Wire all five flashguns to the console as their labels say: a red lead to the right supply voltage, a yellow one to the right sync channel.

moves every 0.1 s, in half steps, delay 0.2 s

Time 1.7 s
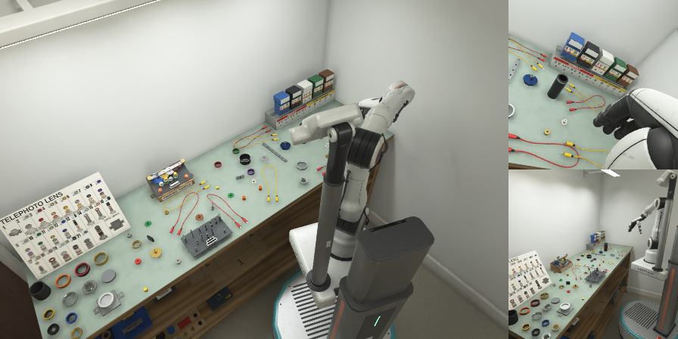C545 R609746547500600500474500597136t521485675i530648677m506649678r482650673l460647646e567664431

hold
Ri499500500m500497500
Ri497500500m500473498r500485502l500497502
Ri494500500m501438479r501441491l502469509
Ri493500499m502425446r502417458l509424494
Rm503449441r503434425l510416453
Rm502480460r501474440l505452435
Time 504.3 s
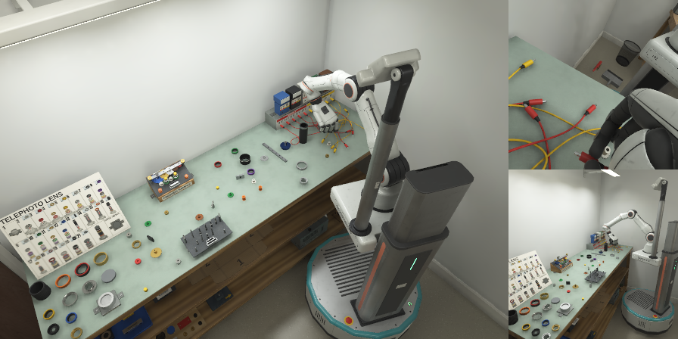C545 R585805628497597523570518431000t525553654i527578656m509564589r486560580l469559573e597692550

R494466538512438507500
R495464539512438504500
R494464542511438502500
R492466546513438501500
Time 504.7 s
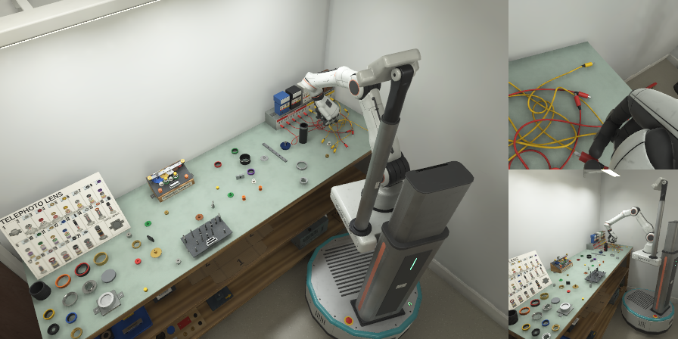C545 R583799636483595525591525467000t525553654i527578656m509564589r486560580l469559573e600684542

R490470550513438498500
R488472551511438495500
R481478555512438492500
R476486561513438491500
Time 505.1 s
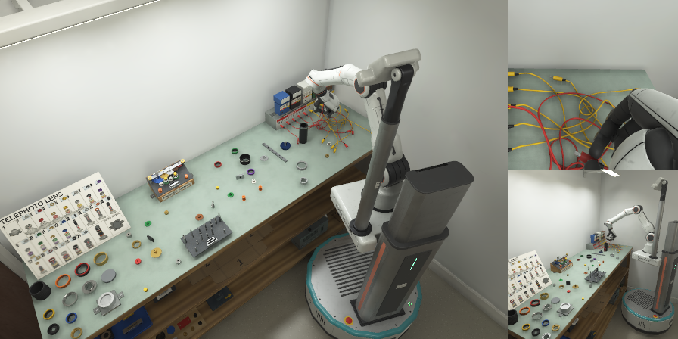C545 R579792649472594520595524521000t525553654i527578656m509564589r486560580l469559573e603680538

R475500560513446491500
R476514554509458492500
R480524542507474496500
R486530526
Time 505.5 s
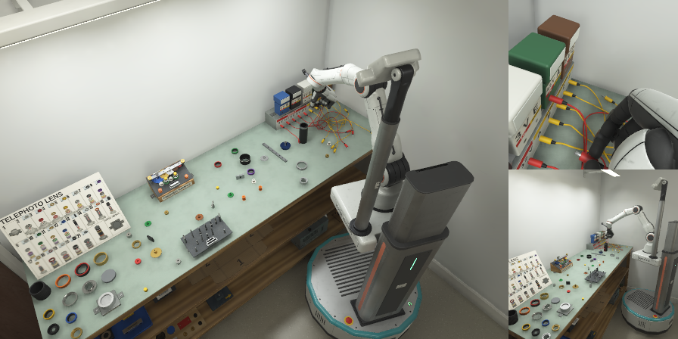C545 R574792660472595515582516554000t525553654i527578656m509564589r486560580l469559573e602683541

R494522513
R501510504503502501500i501491496r499502499
R503498501t501509496i501492496l500500499
Rt501505498i501495498m500501499
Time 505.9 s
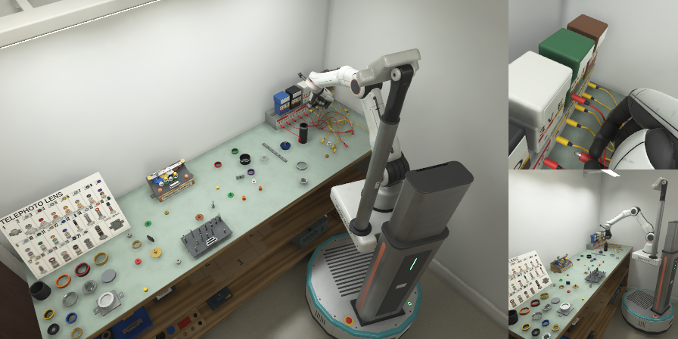C545 R572797664472595515580514558000t525553654i526578656m509564589r486560580l469559573e601686545

Rt501504499i501497499
hold
R496498505496500498500t501505498
R482492524490502492500i500496498
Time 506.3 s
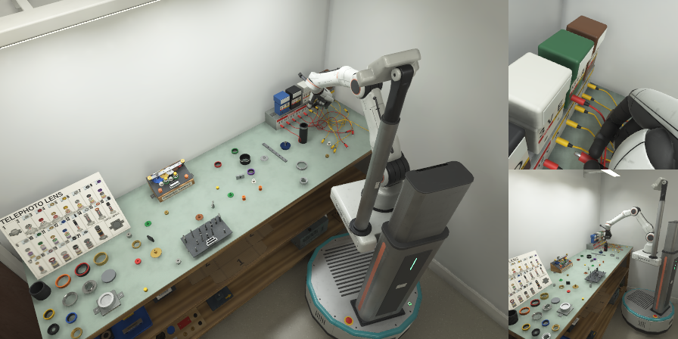C545 R572797664472595516580514558000t525553654i527578656m509564588r485562579l468559572e601686545

R473492535488502489500m500500501
R473496532t501506497i501495497
R481498522497500499500t501507497i501494497
R489496517t501508496i501493496
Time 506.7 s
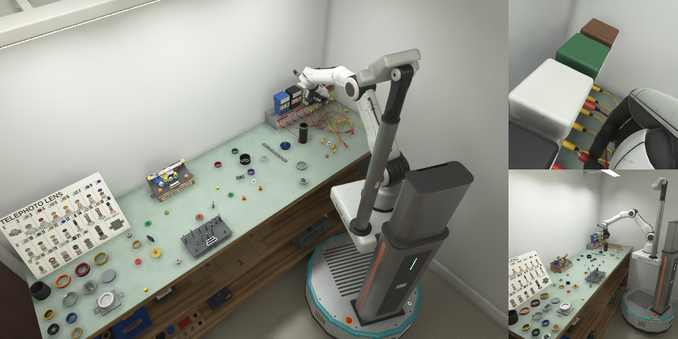C545 R567796670478597509582513556000t525553654i526578656m509564589r485562579l468559572e596694552

R493496512t501509496i501492496
R494498509
R494498506t501505497i501496498m500500499
R498498504t501504498
